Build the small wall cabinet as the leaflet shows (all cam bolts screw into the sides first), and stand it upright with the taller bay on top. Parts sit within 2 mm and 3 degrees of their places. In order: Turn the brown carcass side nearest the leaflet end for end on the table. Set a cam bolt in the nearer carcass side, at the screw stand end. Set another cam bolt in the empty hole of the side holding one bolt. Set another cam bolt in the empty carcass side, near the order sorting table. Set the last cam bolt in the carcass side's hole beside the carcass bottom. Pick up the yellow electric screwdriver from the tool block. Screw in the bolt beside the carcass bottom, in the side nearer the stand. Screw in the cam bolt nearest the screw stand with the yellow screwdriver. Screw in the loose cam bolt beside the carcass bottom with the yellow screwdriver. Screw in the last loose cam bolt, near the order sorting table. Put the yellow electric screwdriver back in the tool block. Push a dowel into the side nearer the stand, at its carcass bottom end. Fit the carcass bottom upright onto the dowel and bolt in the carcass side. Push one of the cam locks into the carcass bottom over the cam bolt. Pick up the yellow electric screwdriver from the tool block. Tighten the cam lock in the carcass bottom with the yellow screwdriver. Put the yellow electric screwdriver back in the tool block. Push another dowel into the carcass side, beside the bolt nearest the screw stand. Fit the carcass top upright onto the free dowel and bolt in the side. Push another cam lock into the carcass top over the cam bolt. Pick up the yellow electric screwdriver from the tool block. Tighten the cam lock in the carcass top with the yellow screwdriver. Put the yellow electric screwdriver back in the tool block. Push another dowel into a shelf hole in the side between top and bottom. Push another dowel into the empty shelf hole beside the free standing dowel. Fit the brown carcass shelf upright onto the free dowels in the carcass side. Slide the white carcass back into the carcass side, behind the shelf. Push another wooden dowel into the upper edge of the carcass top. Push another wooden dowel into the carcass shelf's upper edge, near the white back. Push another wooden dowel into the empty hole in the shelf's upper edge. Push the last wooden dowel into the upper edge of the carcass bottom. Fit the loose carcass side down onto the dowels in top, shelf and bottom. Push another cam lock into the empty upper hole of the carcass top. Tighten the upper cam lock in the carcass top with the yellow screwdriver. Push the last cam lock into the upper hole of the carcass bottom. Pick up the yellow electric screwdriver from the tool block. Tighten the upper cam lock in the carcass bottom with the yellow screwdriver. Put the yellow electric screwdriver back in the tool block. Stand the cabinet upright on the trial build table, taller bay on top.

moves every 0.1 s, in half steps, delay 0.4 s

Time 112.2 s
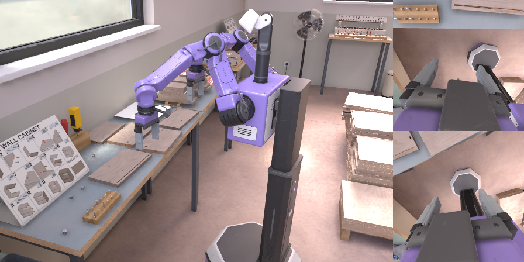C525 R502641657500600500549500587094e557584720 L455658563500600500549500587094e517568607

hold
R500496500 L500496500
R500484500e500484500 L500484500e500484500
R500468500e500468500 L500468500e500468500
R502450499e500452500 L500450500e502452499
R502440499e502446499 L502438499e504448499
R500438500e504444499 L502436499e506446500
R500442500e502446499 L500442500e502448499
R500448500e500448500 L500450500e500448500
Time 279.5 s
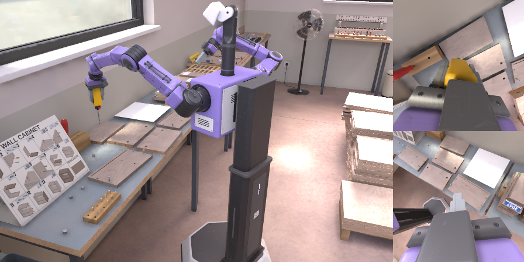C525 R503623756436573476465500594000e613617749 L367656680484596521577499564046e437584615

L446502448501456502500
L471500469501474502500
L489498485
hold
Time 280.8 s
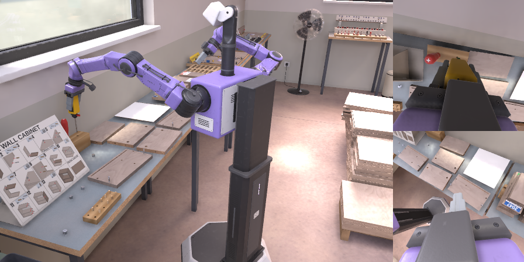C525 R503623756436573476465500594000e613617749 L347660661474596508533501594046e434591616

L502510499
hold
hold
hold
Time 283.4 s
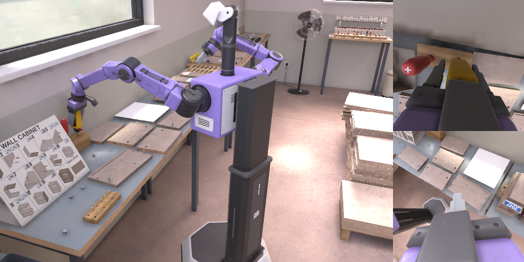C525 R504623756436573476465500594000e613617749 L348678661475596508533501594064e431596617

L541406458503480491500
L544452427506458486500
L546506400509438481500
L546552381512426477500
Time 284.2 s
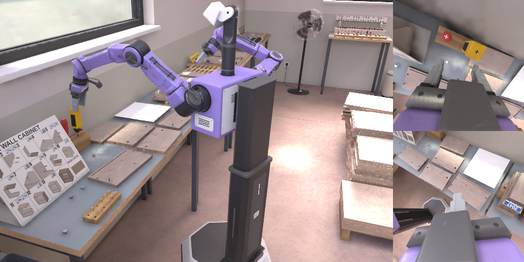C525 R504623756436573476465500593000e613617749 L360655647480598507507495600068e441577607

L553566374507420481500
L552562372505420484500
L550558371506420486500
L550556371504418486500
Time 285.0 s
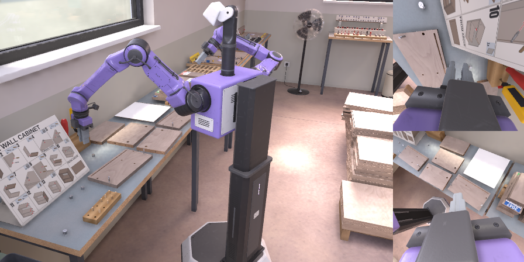C525 R504623756436573476465500594000e613617749 L377679602496600508420492560019e444573591

L549538369499418490500
L547534370498418492500e496514459
L548532372498418492500
L548530372496418493500
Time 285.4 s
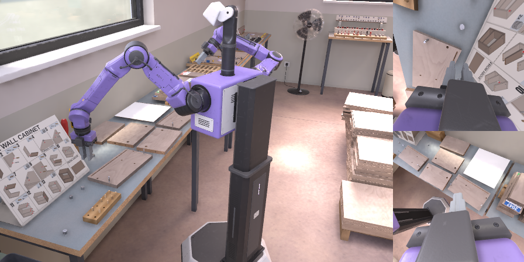C525 R504623756436573476465500594000e613617749 L386688580500600509401498514019e444574585

L550526373494418494500
L550522373492418496500
L551518377491420497500
L551516383491422497500
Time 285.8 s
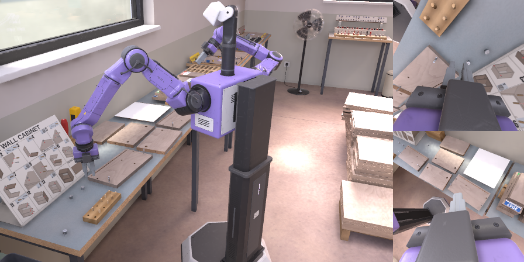C525 R504623756436573476465500594000e613616749 L394694557501600509406504465019e444576578

L550512392491428497500
L543506411491440499500
L535504432494454500500
L520500462496474499500
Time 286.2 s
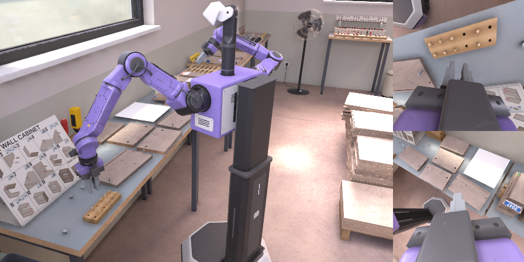C525 R504623756436573476465500594000e613617749 L403698535500600505435504424019e442580572

L509500482
hold
hold
L501500502500500500500
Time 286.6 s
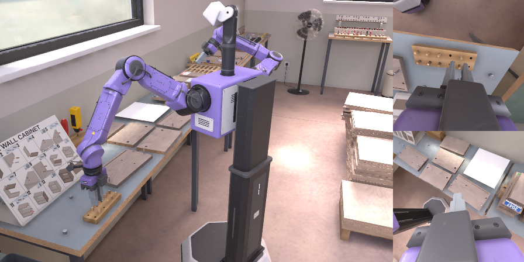C525 R504623756436573476465500594000e613617749 L410699520500600501466501406019e441583569

L501502502
L501514502
L501528502
L501536502499500503500
L501538502
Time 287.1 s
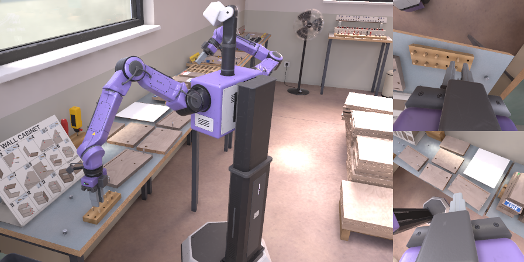C525 R504623756436573476465500594000e613616749 L411699519501600500468500405019e441584568

L501534502
L503528501
L502518499
L500508500
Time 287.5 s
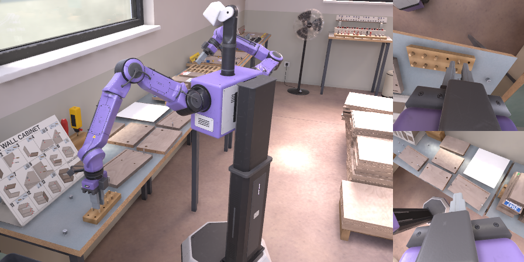C525 R504623756436573476465500594000e613616749 L411703519500600500468500405019e440586567

hold
L500500500500498500481
hold
hold
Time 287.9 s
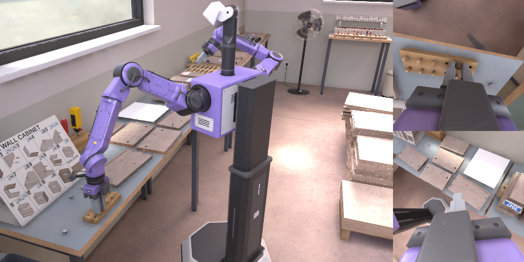C525 R504623756436573476465500594000e613616749 L411709520500600500468500405019e439588565

hold
hold
hold
L500464500500502500500
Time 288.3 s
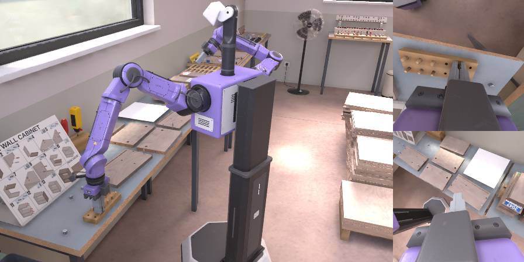C525 R504623756436573476465500594000e613616749 L411709520500600500469499405006e439589565

L500424500501502497500
L497382505501506497500e520440557
L494366521501510497500
L481386559500530500500
L469422600500552500500
L461470634502570499500
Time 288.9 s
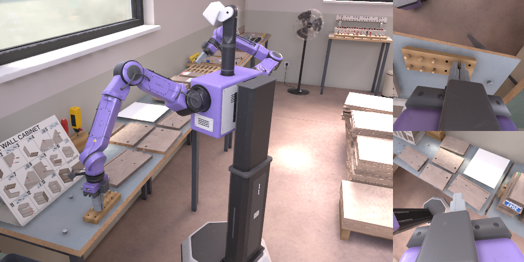C525 R503623755436573476465500594000e613616749 L411701519500600500468500405006e441583570

L459502649502580499500
L463520656502582499500
L468524659502584499500
L477524660502584499500
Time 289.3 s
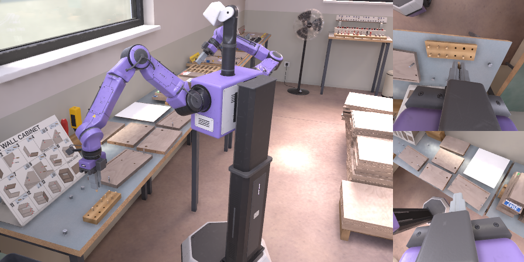C525 R504623756436573476465500594000e613617749 L409684528500600499454499411006e445574580

L485524660502586499500
L496526659502584499500
L505526656502584499500
L517526654503584501500
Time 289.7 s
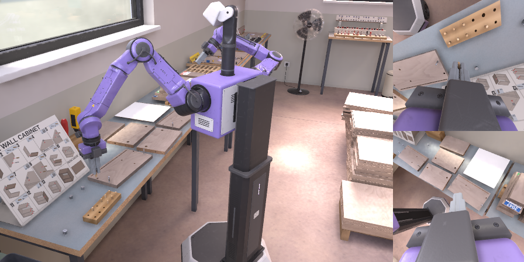C525 R503623756436573476465500594000e613617749 L402685554500600500418500443006e447570591

L529524652503586501500
L540524653503586501500
L548522653500584500500
L558524650502584499500
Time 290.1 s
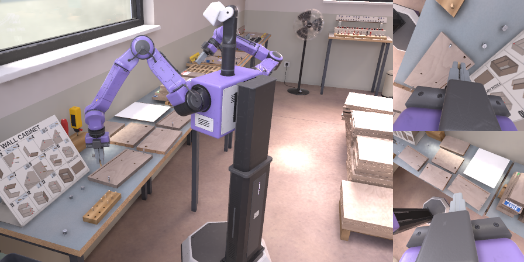C525 R504623756436573476465500594000e613617749 L400690581501600500400501491006e449569600

L565524647502582499500
L567524640502580499500
L566520630502574499500
L557516608502560499500
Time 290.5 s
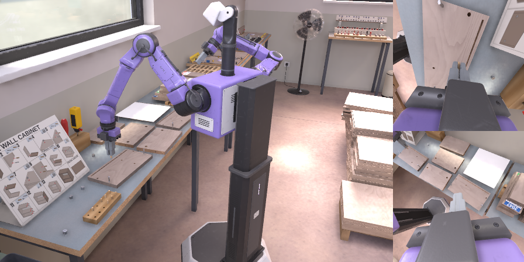C525 R504623756436573476465500594000e613617749 L406694608500600500409500541006e451568609

L545512582502546499500
L526508548502526499500
L511504522
hold
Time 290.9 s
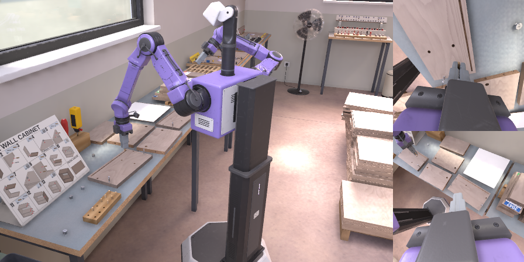C525 R504623756436573476465500594000e613617749 L419698635500600499443501582006e456570621

L500500500
hold
L500502500
L500514500
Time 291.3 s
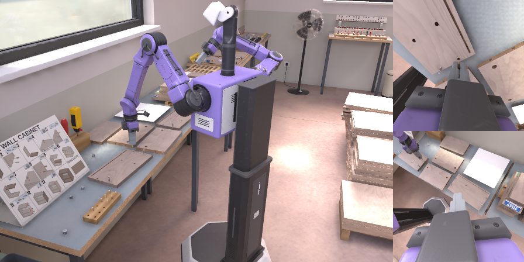C525 R504623756436573476465500594000e613617749 L423700644500600500457500590006e457570624

L499526498
L499530498
L499526498
L500520500
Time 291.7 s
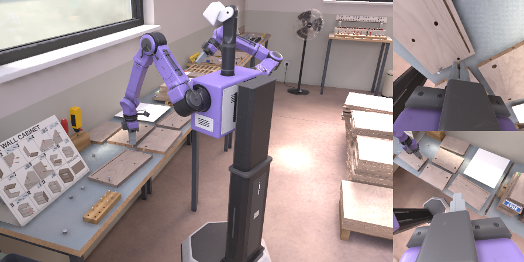C525 R504623756436573476465500594000e613617749 L423700644500600500457500590006e457570624

L500514500
L500508500
hold
hold
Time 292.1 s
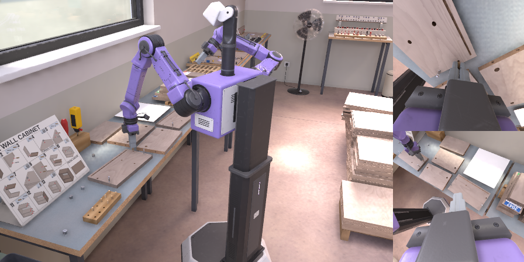C525 R504623756436573476465500594000e613617749 L423704643500600500456500590006e454573626

hold
L499504498
L499508498
L499512498
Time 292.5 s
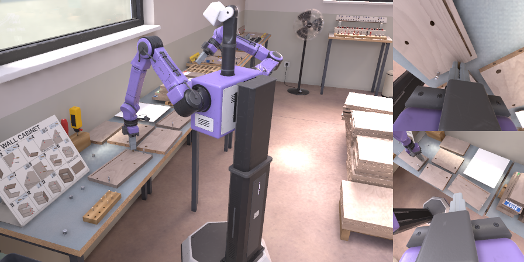C525 R504623756436573476465500594000e613617749 L423706644500600500456500590006e453575626

L499512498500498500513
hold
hold
hold
hold
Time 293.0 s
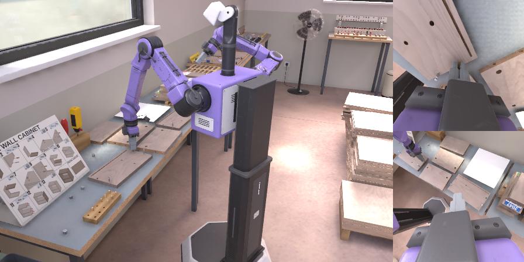C525 R504623756436573476465500594000e613617749 L423707643500600500456500590019e452575627

L500488500
L500476500
L500472500e515480487
L500476500e513482488
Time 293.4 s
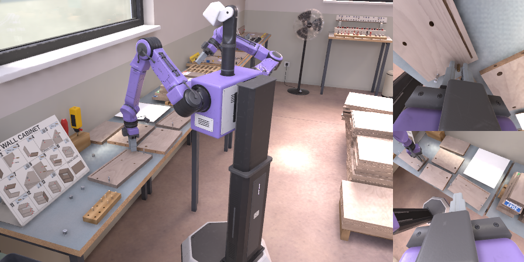C525 R504623756436573476465500594000e613617749 L423708643500600500456500590019e452576627

L500484500e508490491
Le505496496
hold
L500500500498502501481
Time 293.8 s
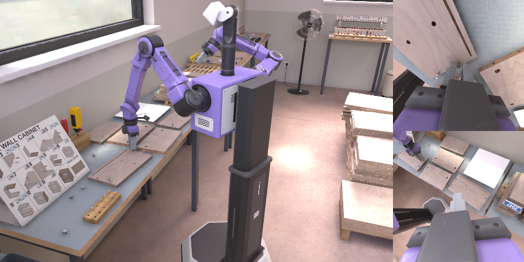C525 R504623756436573476465500594000e613617749 L423704643500600500456500590019e454573625

hold
hold
hold
L500502500
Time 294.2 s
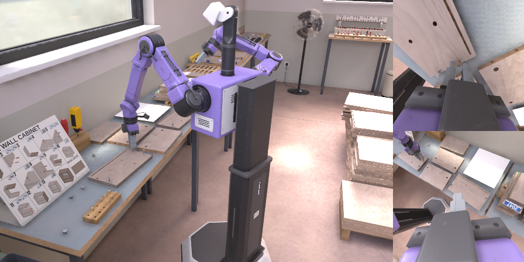C525 R504623756436573476465500594000e613617749 L423703643500600500456500590018e454572625

L499508498
L499514498
L500518500
L500520500
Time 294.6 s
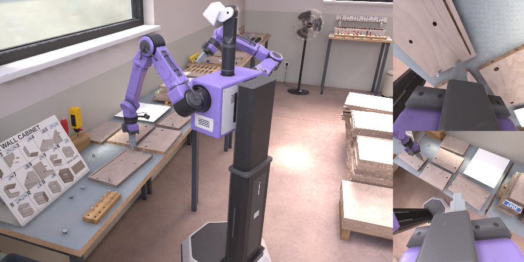C525 R504623756436573476465500594000e613617749 L423703643500600499456500590000e455573625

L500524500
L499526498
hold
hold
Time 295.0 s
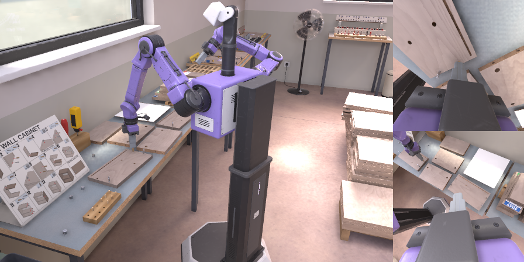C525 R504623756436573476465499594000e613617749 L423705643499600500456500590000e454574626

hold
hold
R481524485498504492540 L500486506500502500500
R466550467497510484540 L500458521503508501500
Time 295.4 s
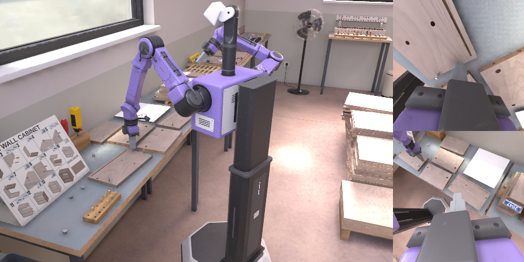C525 R504623756436573476465499594000e613617749 L423706643499600500457500590000e453574626

R449582445495516477540 L501450565509526501500
R445596433493520473540 L514464603515548500500
R443606426493522471540 L536486614519566500500
R439612425492524469526 L560500596521576500540
R434614424492524469500 L587506548521576500540
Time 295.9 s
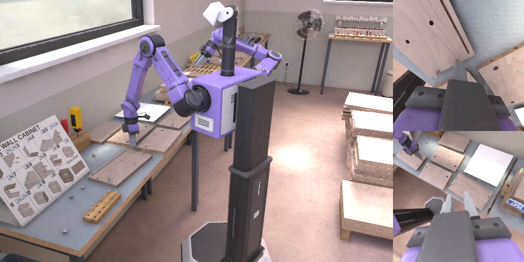C525 R500628752439576477468503595040e612616750 L423702646499600500459499591000e455573626

R435614420492524469500 L606506502521570500540
R439612419492524469500e370446512 L602502472517554501540
R439612419492524469500e357456505 L582500466513538500540
R437612421492524469500e346468496 L548502474506520500514
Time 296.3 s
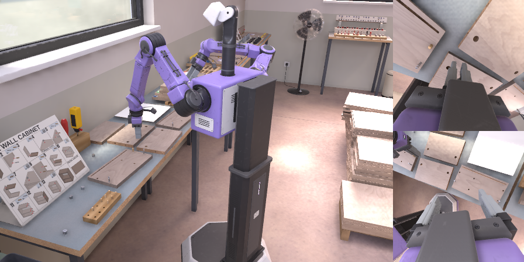C525 R490647740451585481482511598094e603608753 L430699664501599511497489599027e455572625

R435612422492522469500e340480483
R435612422490522469500e338496471 L505502496501502497500
R437610421490524469500e341514462
R440604422493522471500e350530457
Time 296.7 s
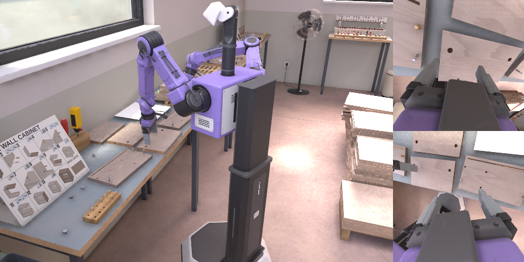C525 R479666726466592483499518598094e581598755 L446700660505598520528480594094e454569618

R444596428493522473500
R454580441495516478500
R465560455495514485500
R479534473497508490500
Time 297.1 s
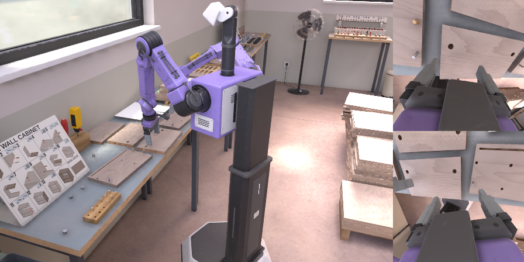C525 R468686713482597482516521596094e553596751 L447700659506598520529479593094e454569616

hold
hold
hold
hold
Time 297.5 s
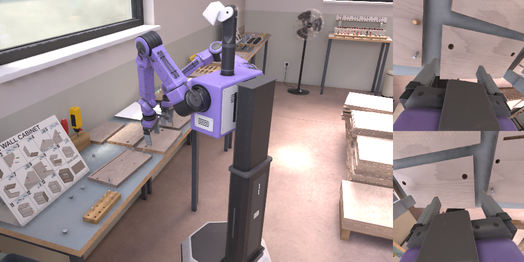C525 R461699702493598480528521594094e533603743 L447700659506598520529479593094e453569616

hold
hold
R498500501 L500500500
hold
hold
